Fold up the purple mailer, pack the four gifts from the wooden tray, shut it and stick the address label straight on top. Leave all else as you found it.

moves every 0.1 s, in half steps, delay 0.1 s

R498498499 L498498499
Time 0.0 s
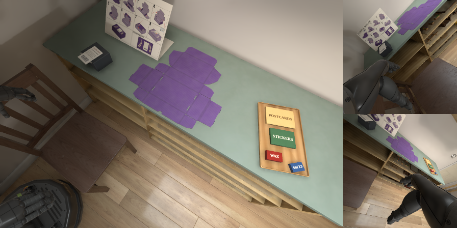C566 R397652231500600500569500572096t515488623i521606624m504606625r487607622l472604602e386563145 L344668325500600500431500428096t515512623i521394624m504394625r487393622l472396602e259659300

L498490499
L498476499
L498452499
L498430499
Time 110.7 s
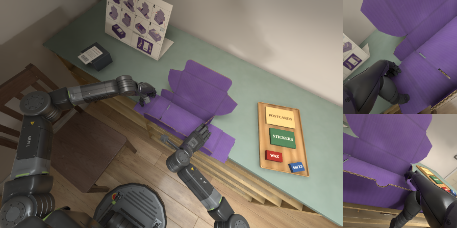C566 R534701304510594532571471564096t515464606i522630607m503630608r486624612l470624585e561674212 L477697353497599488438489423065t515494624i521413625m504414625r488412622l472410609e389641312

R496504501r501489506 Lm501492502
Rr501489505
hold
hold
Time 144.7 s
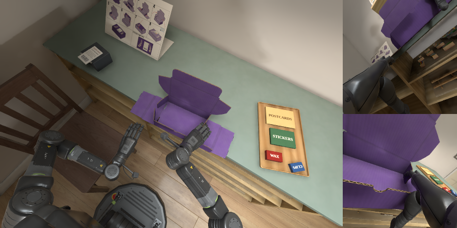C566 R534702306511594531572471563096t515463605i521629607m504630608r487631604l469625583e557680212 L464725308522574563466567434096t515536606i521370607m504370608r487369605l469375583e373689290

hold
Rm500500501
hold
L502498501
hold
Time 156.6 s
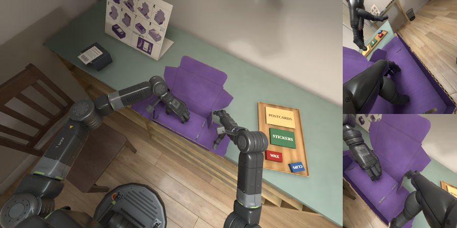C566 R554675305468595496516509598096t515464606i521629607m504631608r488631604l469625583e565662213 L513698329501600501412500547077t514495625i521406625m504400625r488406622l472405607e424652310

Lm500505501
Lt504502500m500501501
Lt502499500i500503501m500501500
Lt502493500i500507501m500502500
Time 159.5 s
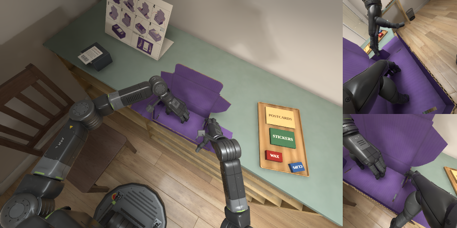C566 R542689302464593504539511591096t515464606i522630607m502630608r488631604l469625583e565672208 L513698330501600501412500547074t513494625i521408626m504403625r488406622l472405607e424652310

R472520505508518492500m502499501
R475520508509518490500i498499500
R477522508511518489500m503498501
R476522510511516489500
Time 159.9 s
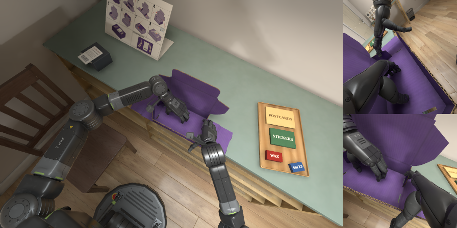C566 R537692303471595515552502585096t515464606i522631606m502631608r488631604l469625583e563676206 L513698330501600501412500547074t513494625i521408626m504403625r488406622l472405607e424652310

R476522512510516486500m504498501
R475522516509516484500i498498501
R477522516509516482500m505497502
R478522519507516481500
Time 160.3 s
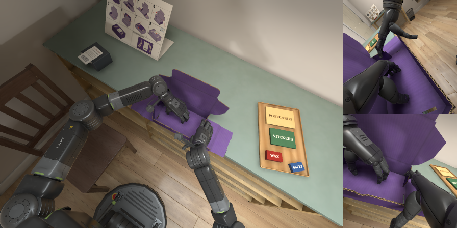C566 R534696306484595526562489578096t515464606i522630607m502631607r488631604l469625583e560681208 L513698330501600501412500547074t513494625i521408626m504403625r488406622l472405607e424652310

R482522518505516481500t501500500i497499501m505497503
R483524516503514480500m506497502
R486524513503510482500m506497502
R489520509500506485500
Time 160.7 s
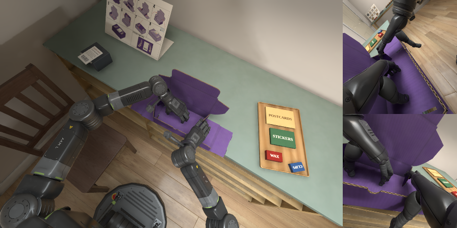C566 R532699309501595533568475569096t515464606i521630607m502631608r488631604l469625583e555684212 L513698330501600501412500547074t513494625i521408626m504403625r488406622l472405607e424652310

R492516506498504491500
R493512504497500495500m506495502
R495510503m507495503
hold
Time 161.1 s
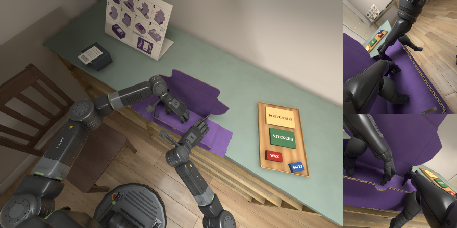C566 R532701310508594534569470566096t515464606i521630607m503631607r488631604l469625583e553685214 L513698330501600501412500547074t513494625i521408626m504403625r488406622l472405607e424652310

Ri497498502
Rm507495503
Rt500501501r499497504
Ri497497501r498495507
Rr499494507
Rr500491507
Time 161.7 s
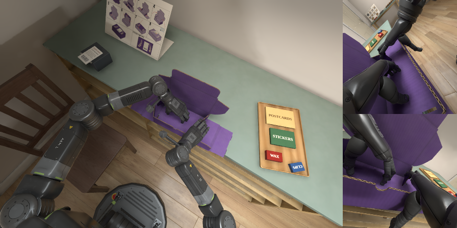C566 R532701310509594534569470566096t515464607i521630607m503631608r486628609l469625583e553685214 L513698330501600501412500547074t513494625i521408626m504403625r488406622l472405607e424652310

Ri497499501r501489507
Rr501488507
Rt500499500r501488506
Rr500491504
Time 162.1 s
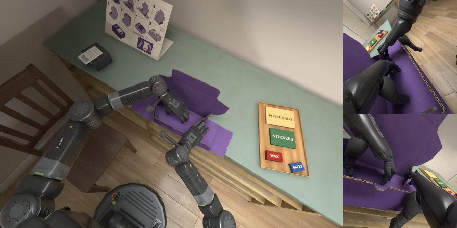C566 R532701310509594533569470566096t515464607i521630607m503631608r487614618l469625583e553685214 L513698330501600501412500547074t513494625i521408626m504403625r488406622l472405607e424652310

hold
hold
R493508502496498501500
R494510500493498502500
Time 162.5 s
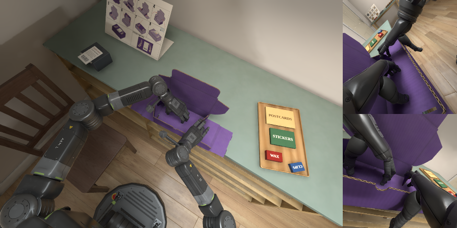C566 R532701310509594533569470566096t515464607i521630607m503631608r487607621l469625583e553685214 L513698330501600501412500547074t513494625i521408626m504403625r488406622l472405607e424652310

R492510500493498504500
R492510500490496506500
R492510498488496507500e503490505
R492510498488496507500
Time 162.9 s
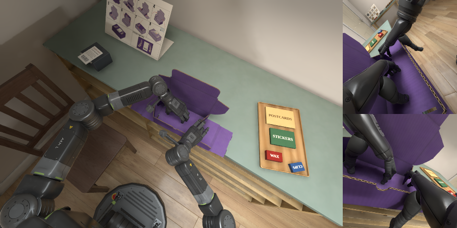C566 R531701309507595530569474567096t515463607i521631607m503632608r487607621l469625583e553685215 L513698330501600501412500547074t513494625i521408626m504403625r488406622l472405607e424652310

R492510498488498507500
R492512498488498507500
R494510498488498507500
R495510496488498507500
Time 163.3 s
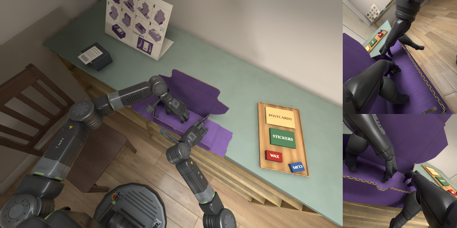C566 R531702309504597525570480568096t515463607i521631607m504631608r487608621l469625583e553683216 L513698330501600501412500547074t513494625i521408626m504403625r488406622l472405607e424652310

R495512496488498507500r501497501
Rr500494502
Rr500490504
Rr499487504
Rr499485505
hold
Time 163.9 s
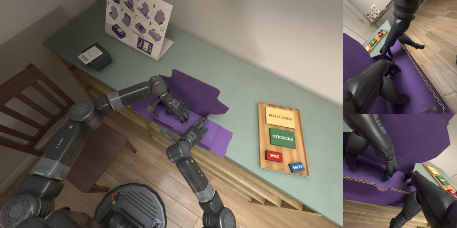C566 R530701308503598521570483569096t515463607i521630607m504630609r488609621l469625583e553682217 L513698330501600501412500547074t513494625i521408626m504402625r488406622l472405607e424652310

hold
L491522502t502508499i500496499m500496499r500496499l500497499
L491518502t500522496i500482494m500488496r500483495l499488493
L491510502t502536488i500468486m500472487r500470487l498475482
R494516498494498507500 L489496503t503538484i500470483m500472484r500470484l497474479e491492504
Rr499498499 L491468502498496499500t501524484i500481488m500479487l498483484
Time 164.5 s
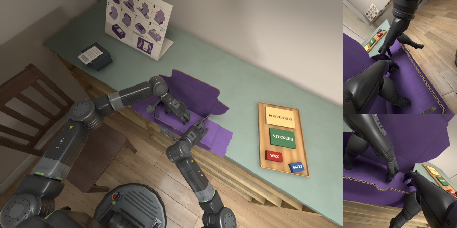C566 R531701308504598521570482569096t515463607i521629608m504630609r488609622l469625583e553682217 L512699330499600501412499547096t514513622i521389619m504389620r488388616l472393601e424652310

Rr499500498 L489440503501492498500t500509492m500492494
Rr499501498 L482422505501486498500t500503496i500498498l499497496
Rr499496500 L473412509499482498500r500499500
Rr499492502 L466422509499476498500l500499499e452460509
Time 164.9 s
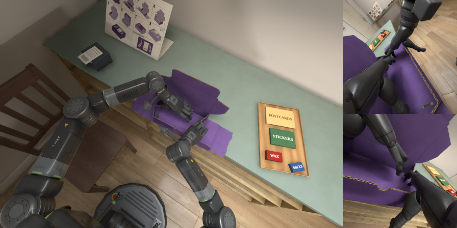C566 R530702308504598521571483569096t515463607i521630607m504631608r487610620l469625583e552682217 L510689331500600501409500542096t515536607i521370607m504369608r487370604l470376584e420647312

Rm506495503r499489504 L460440508499472496500m500500501
R497512497 L453466505500466494500
Rr500496503 L448484506499464489500
Rr501494503 L445494505499462489500
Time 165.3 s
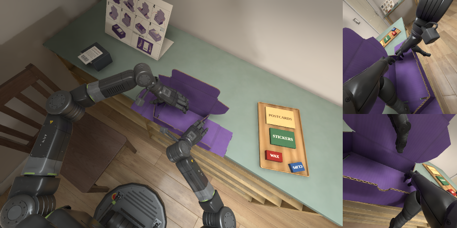C566 R530702308503598521571483569096t515463607i521630607m504630609r487610620l469625583e553682217 L503677332503600501403503524096t515536606i521370607m504369608r487369604l469375583e407641313

Rm506496502r501491504 L447498504499462489500
Rr500488504 L447498504501460490500
Rr500486504 L449498504501462490500
Ri497500500r500484503 L447498504501462490500
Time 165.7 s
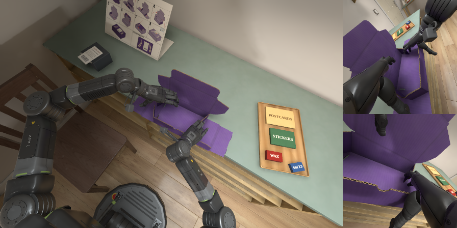C566 R530701308504598521571483569096t515463607i521629608m504630609r488609622l469625583e553682217 L492676334511599502401511497096t515536606i521370607m504369608r487369605l469375583e389641312

L447498504501462490500e429494478
L449504504501462488500e432496477
L452510501502462486500
L453530497506464485500
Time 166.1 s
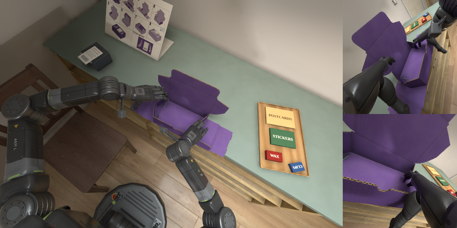C566 R530701308504598521570483569096t515463607i521629608m504629610r488608621l469625583e552682217 L481676335518598507406519471096t515536606i521370607m504369608r487369605l469375583e374640308

Rr499498500 L456540494511466482500
Rr499497500 L460554489514468481500
L462560487514470479500
Rr498493502 L464562488516470480500
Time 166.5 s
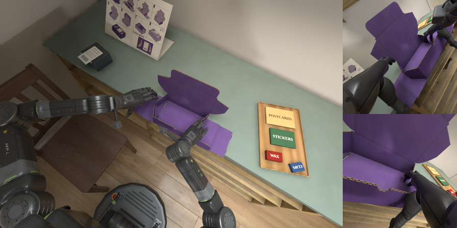C566 R530702308504598521570483569096t515463607i521630607m504630609r488609620l469625583e553682217 L472683335526595519419532451096t515536606i521370607m504369609r487369605l469375583e362645302

Ri497498501m506496502r498491504 L463562490516470480500
Rr498489505 L466560486517470478500
L471562479519470478500
L479564465522474479500
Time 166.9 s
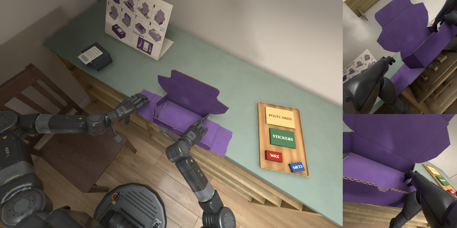C566 R530701308504598521571483569096t515463607i521629608m504629609r488609621l469625583e553682217 L465696333534587534436549440096t515536606i521370607m504369609r487369605l469375583e355654296

Rr500497500 L488564453524478480500
Rr500499499 L496564441524480482500e523572492
Rr499499499 L501558438523482486500
Rr499496500 L502552440518482495500
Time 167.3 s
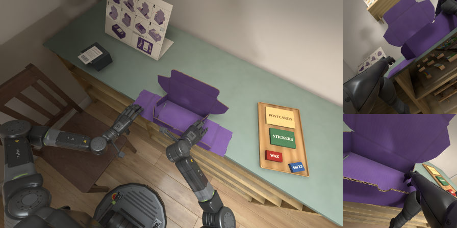C566 R530702308504598520571483569096t515463607i521629608m504629609r488609621l469625583e553682217 L462709325539576553455566439096t515536606i521370607m504369609r487369605l469375583e356668293

Rr499493501 L502552449510482503500
Rr499490503 L505546462502482509500
L508544473495482509500
L507534483493486509500
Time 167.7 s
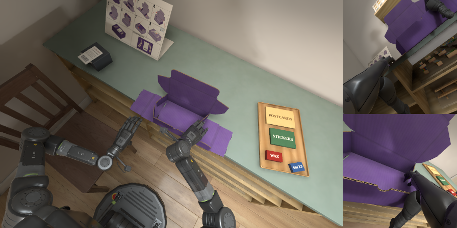C566 R530702308503598521571483569096t515463607i521629608m504630609r488609620l469625583e552682217 L462719315532571563463571440096t515536606i521370607m504369609r487369605l469375583e364682291

Rr500496503 L505524489494490507500
Rr500494504
Rr499492505 L503502497
Rr499489504
